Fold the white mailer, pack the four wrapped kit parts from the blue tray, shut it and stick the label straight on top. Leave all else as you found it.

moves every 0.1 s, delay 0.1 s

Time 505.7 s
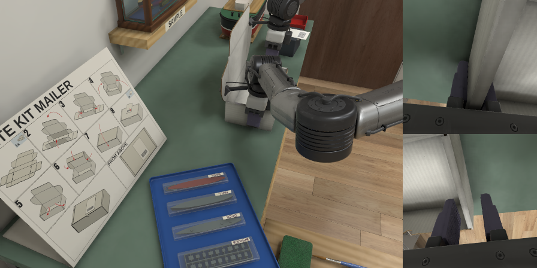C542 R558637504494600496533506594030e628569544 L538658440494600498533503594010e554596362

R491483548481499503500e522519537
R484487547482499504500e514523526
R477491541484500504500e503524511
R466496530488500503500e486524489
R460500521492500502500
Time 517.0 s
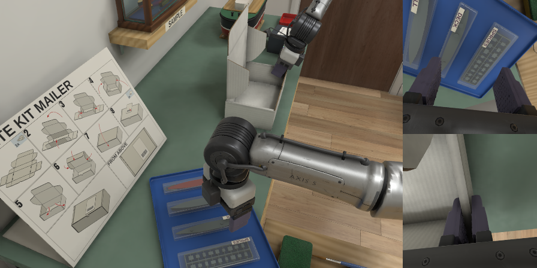C542 R564650498468594512533500594009e628561538 L510638344501600502547501412070e588593322

L492516475499516501500
L496522487499509501500
L498523496
L500515500
hold
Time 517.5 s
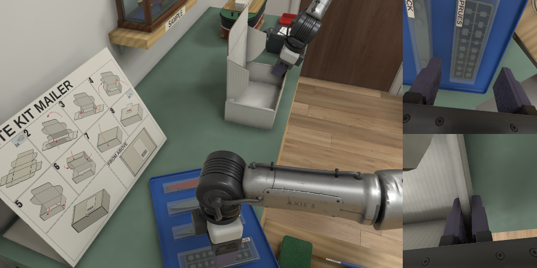C542 R564650498468594512533500594009e628561538 L506646333500600500524500403070e587594323

L500500500
hold
L500501500
L500508501
L500517501
L500524501500499500500
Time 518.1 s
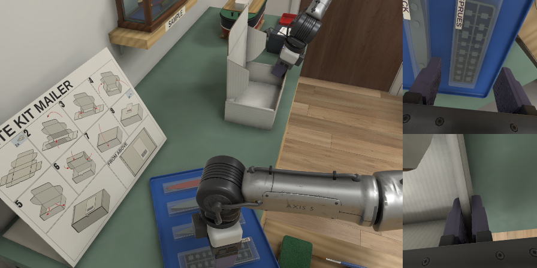C542 R564650498468594512533500594009e628561538 L506649333500600500524500403070e587594323

L500525501
L500521501
L500515500
L500508500
hold
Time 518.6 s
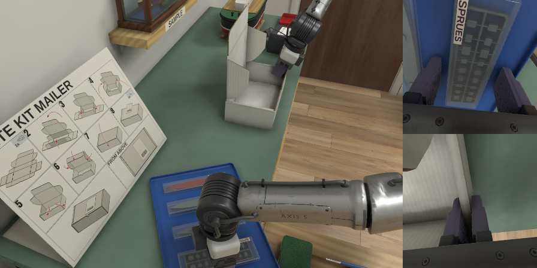C542 R564650498468594512533500594009e628561538 L506660334500600500525500403070e585594324

hold
hold
L500500500500500500476
hold
hold
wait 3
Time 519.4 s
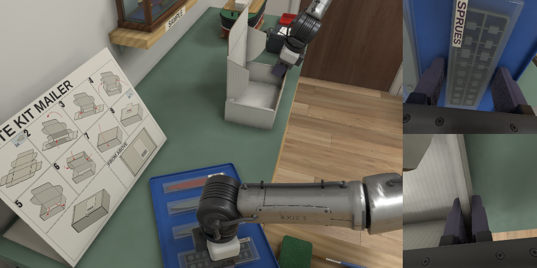C542 R564650498468594512533500594009e628561538 L506660334500600500525500403059e585594324

hold
hold
hold
hold
L500488500
L500475501
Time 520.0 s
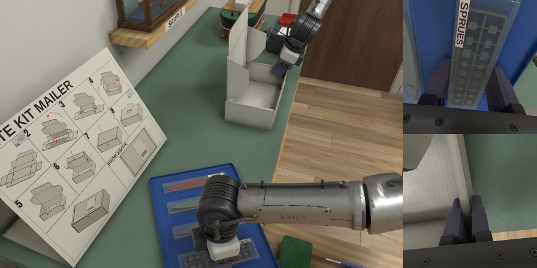C542 R564650498468594512533500594009e628561538 L506660334500600500525500403048e585594324

L500459502500499500500
L502453505500498499500
L506457516500495500500e506501496
L511470530500491500500e506502497
Re499501500 L518484546501486500500e505503497
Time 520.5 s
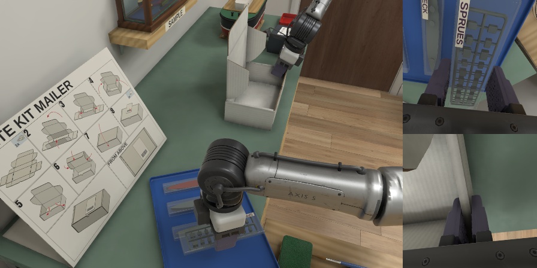C542 R564650498468594512533500594009e628561538 L507640338500600500530500405048e587593323

L522493558501483499500
L525498565500481499500
L526500567500481499500
L526499567500480500500
L526499567501480500500
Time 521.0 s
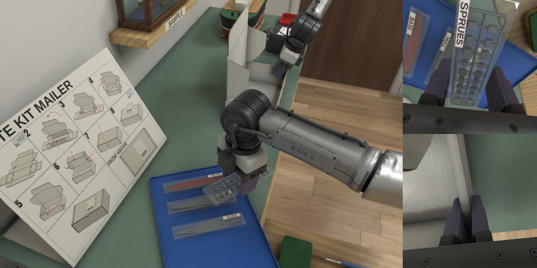C542 R564650498468594512533500594009e628561539 L519637368500600499557500418048e588594322

L526499568501480500500
L527499568501480499500
L527500568501480499500
L526500568501480499500
Re500500500 L526500568500481499500e465492535
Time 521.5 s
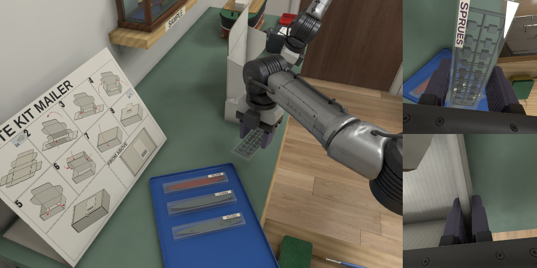C542 R564650498468594512533500594009e628561539 L533636402500600500582500443048e577592330

L526500568500483499500e463491541
L524499568500487500500e463490547
L524501568501491500500e465493551
L522501568501495500500e467493556
L518502567e470496562
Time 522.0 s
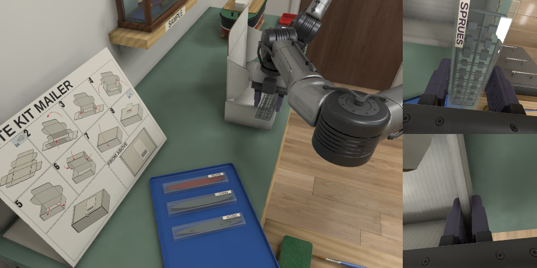C542 R564650498468594512533500594009e628561539 L546636436500600500593500464048e559588352

L507501566e474496565
L495504562e480499562
L486506551e487499551
L483513538
L487525522
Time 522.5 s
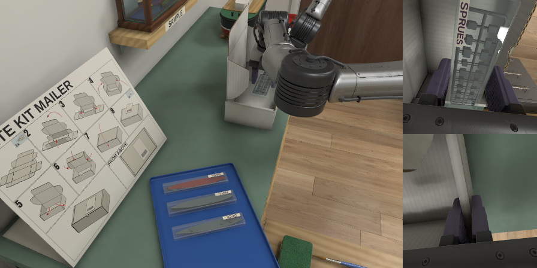C542 R564650498468594512533500594009e628561539 L546639466500600500594500465048e547587383

L493538510
L497543502
L499540500
L499531499
L500520499
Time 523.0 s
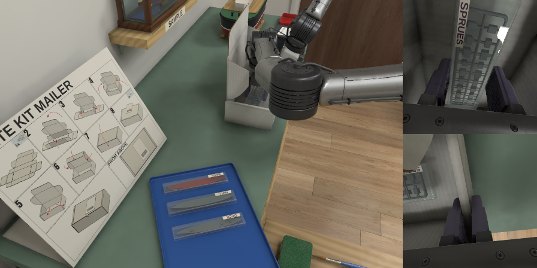C542 R564650498468594512533500594009e628561539 L543657471500600500594500465048e546595390

L499509499
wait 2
L500500500
L500500500500499500514
hold
L500500500
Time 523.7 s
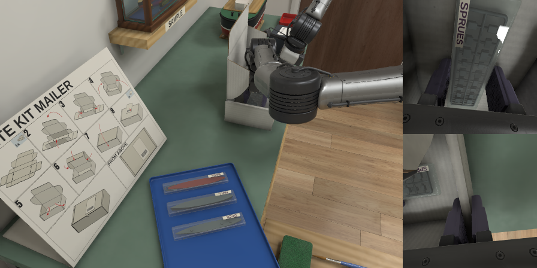C542 R564650498468594512533500594009e628561539 L543661471500600500594500465048e546598391

hold
hold
hold
L500498500
L500488500e500492499
L500475500e499485499
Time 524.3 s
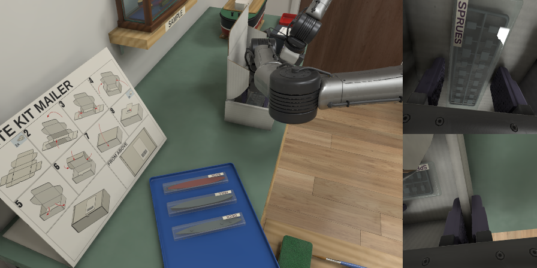C542 R564650498468594512533500594009e628561539 L543660471500600500594500466062e546598391

L499461500e500478497
L500454498
L504455493
L509469484
L515482469
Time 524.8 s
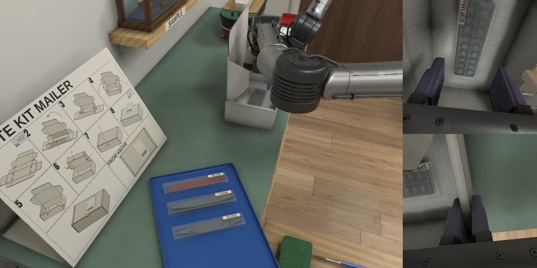C542 R564650498468594512533500594009e628561539 L543642470500600501594500466062e546588388

L518492454
L510498442
L498498437
L486498434499502499500e527501440
L479499434499504499500
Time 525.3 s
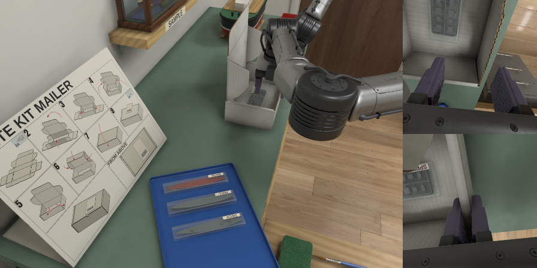C542 R564650498468594512533500594009e628561539 L548637446500600501594500466062e553588364

L475500434500508500500
L472501435500512500500
L469502436499517500500
L467503438499521500500
L466503439500523501500
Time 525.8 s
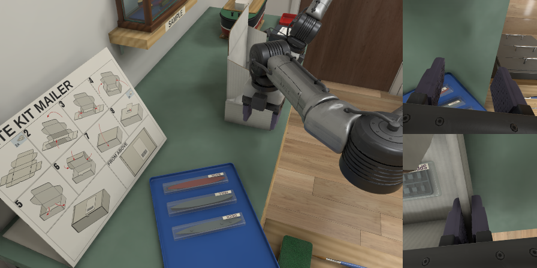C542 R564650498468594512533500594009e628561539 L535637413501600500587500450062e569591339

L466502439500523501500
L465503438500523500500
L465503438499523500500
L465502438500523501500
L466502439500523501500
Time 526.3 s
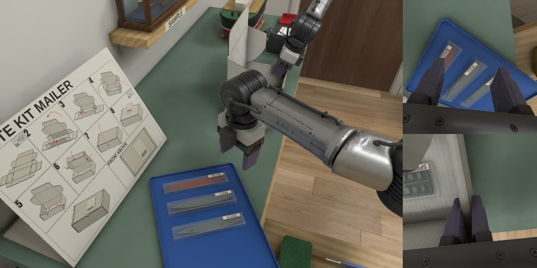C542 R564650498468594512533500594009e628561539 L518638381501600500560500420062e580592328

L468503443500521501500
L471504451499519501500
L479509464499514500500
L486516478499509500500
L493521490500505500500
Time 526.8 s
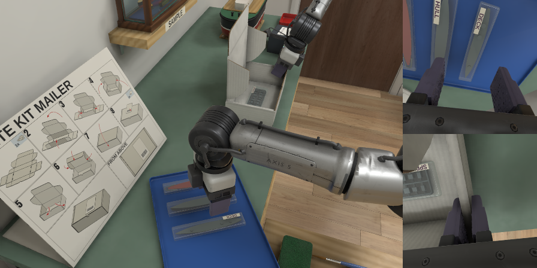C542 R564650498468594512533500594009e628561539 L503640354501600500530500405062e580593328

L497522497500502501500
L499514501
L500506501
hold
hold
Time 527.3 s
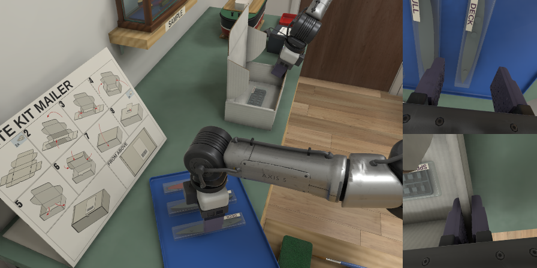C542 R564650498468594512533500594009e628561539 L501648352500600500526500403062e579593329

L500508501500500500487
L500517501500501500500
L501524502
L501525501500501500500
L501521500
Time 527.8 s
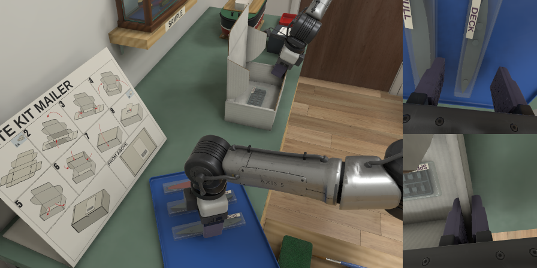C542 R564650498468594512533500594009e628561539 L502655352500600500525500403058e579594329

L500515500
L500508500
hold
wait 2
L500500501500500500477
hold
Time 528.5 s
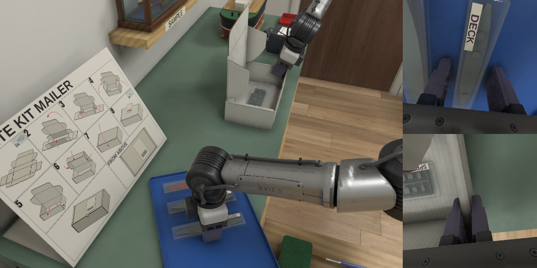C542 R564650498468594512533500594009e628561539 L502661352500600500525500403049e578595330

hold
hold
hold
hold
hold
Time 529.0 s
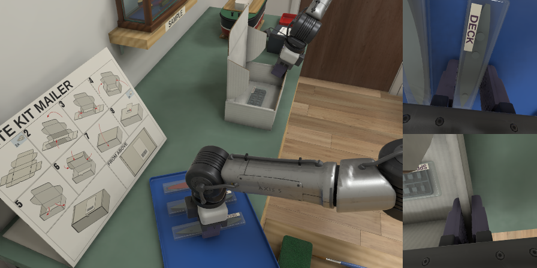C542 R564650498468594512533500594009e628561539 L502661352500600500525500403031e578595330

hold
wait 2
L499488500
L500475500
L500460501
L503453504500498500500
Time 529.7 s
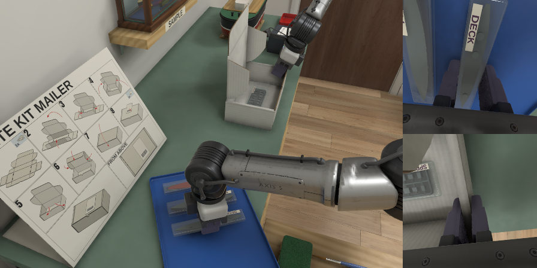C542 R564650498468594512533500594009e628561539 L502656353500600500525500403028e578594329

L508457515500494500500
L514469526499490500500
L522483541500485499500
L529493552500481499500
L533498560500478500500
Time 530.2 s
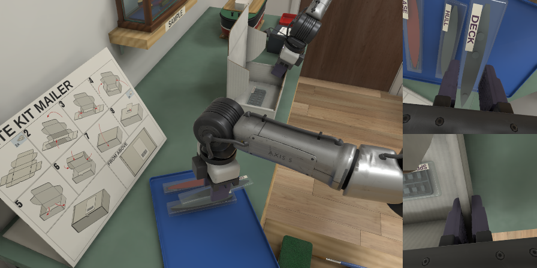C542 R564650498468594512533500594009e628561539 L507638362500600500537500407028e581592327

L534499562500477500500
L534499562501477499500
L534499562501477499500
L534500563500476499500
Re500500500 L534500563500476500500e475498523
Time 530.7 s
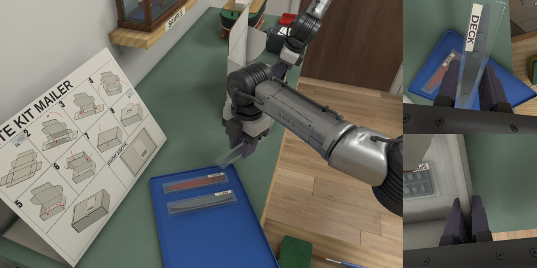C542 R564650498468594512533500594009e628561539 L524637393500600500570500429028e577592331

L533500563501478500500
L532498564501480500500
L531500565501483499500
L528500566500488499500
Re500500500 L524502566500493499500e467498554
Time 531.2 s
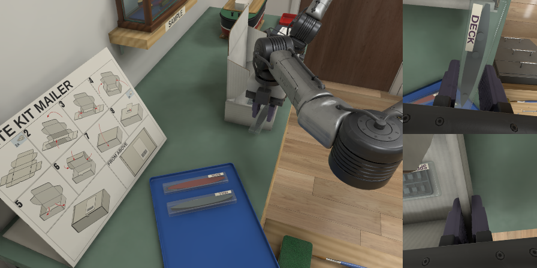C542 R564650498468594512533500594009e628561539 L541636425499600500591500459028e563592346

L520502566e469498559
L510502565501499500500e475498561
L499503562e479501562
L488505553e486502552
L483509542e490503542
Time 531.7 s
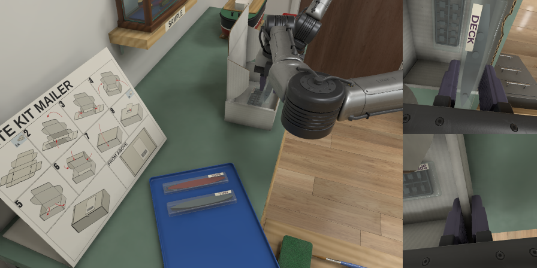C542 R564650498468594512533500594009e628561539 L548637458500600500594500465028e549592376

L485522526
L491533514
L496539504
L499538500
L500530499
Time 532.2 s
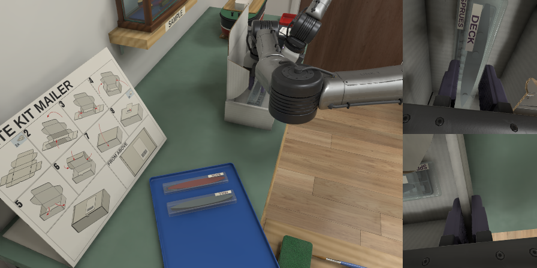C542 R564650498468594512533500594009e628561539 L543649471500600500594500465028e546597390

L500520499
L499509500
hold
hold
hold
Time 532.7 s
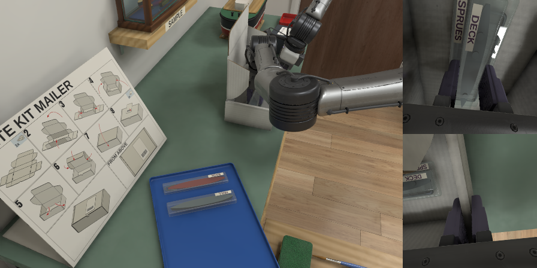C542 R564650498468594512533500594009e628561539 L543658471500600500594500465028e546602390

L500500500500500500521
hold
hold
hold
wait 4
L500494500
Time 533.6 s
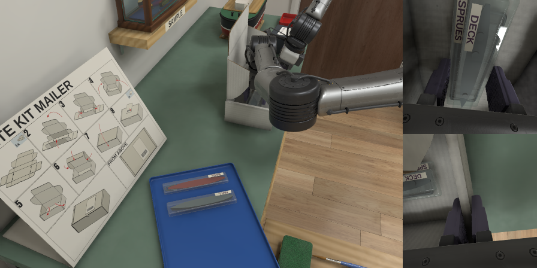C542 R564650498468594512533500594009e628561539 L543658471500600500594500465049e546602390

L500483499
L500469499e499483498
L500458499
L503457495
L507466487
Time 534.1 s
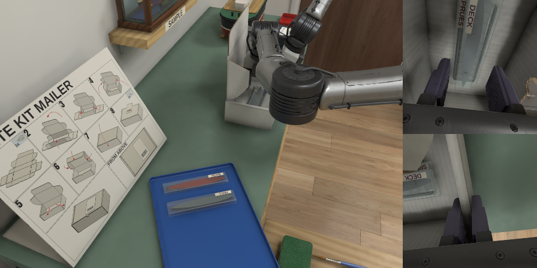C542 R564650498468594512533500594009e628561539 L543645470500600500594500465049e546596389

L513479474
L517490459
L514496447
L502498440
L489498436500501499500e526498440
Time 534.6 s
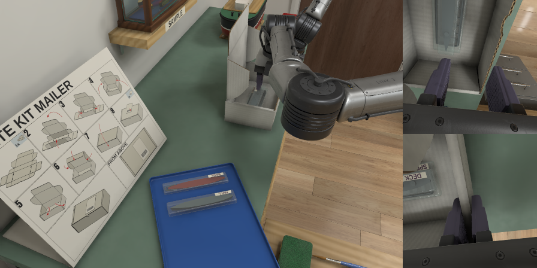C542 R564650498468594512533500594009e628561539 L549637452500600500594501465049e549592373

L480499435499503499500e529497442
L472500438499508500500
L464502443500514500500
L458502448500520500500
L455502453500524500500
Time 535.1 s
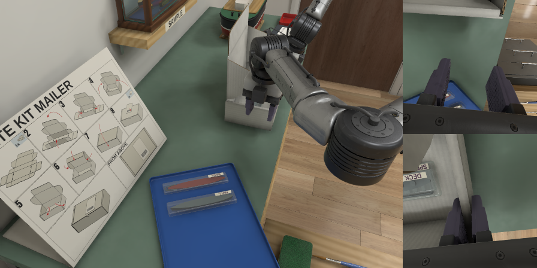C542 R564650498468594512533500594009e628561539 L536637421501600500588500452049e563592346

L453503457500526501500
L453503458500526501500
L453503459499527501500
L453503459499527500500
L454503461500526500500
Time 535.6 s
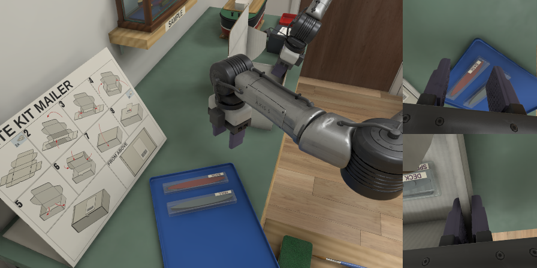C542 R564650498468594512533500594009e628561539 L512638399500600500558500418049e568593339

Re500501500 L457503463500524501500e494498507
L465507470500520501500
L475513479500514501500
L486520490499508501500
L494522497
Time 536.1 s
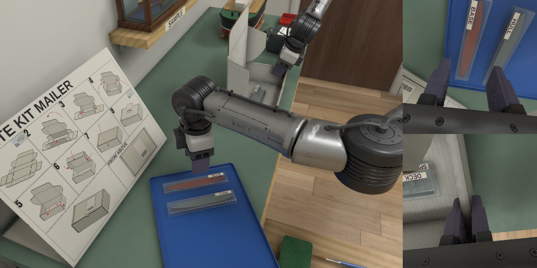C542 R564650498468594512533500594009e628561539 L495642383501600500527500404049e566593342

L498518501500501500500
L500509501
hold
hold
hold
L500508501
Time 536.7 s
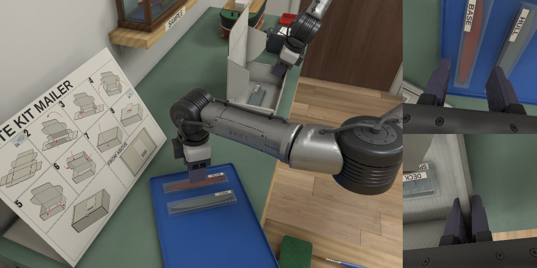C542 R564650498468594512533500594009e628561539 L494648383500600500525500403049e565595343

L500517501
L500525502500501500500
L501526501
L501521501
L500515500
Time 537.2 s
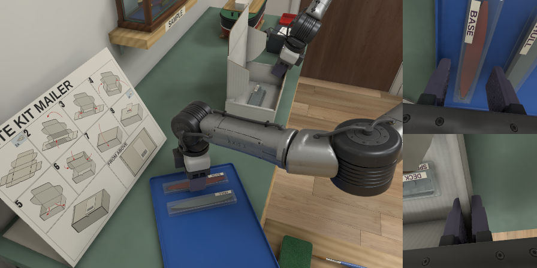C542 R564650498468594512533500594009e628561539 L494658383500600500524500403049e564597344

L500508500
hold
hold
hold
L500500500500500500477
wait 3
